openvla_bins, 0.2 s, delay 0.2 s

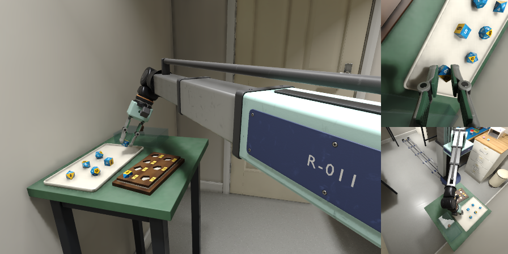R -222 45 781, -41 91 4, -83 -35 -44, 20. Base. Camera 337, -2 -95 -31

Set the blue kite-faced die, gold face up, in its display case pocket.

146 130 119 153 71 109 41 128 128 128
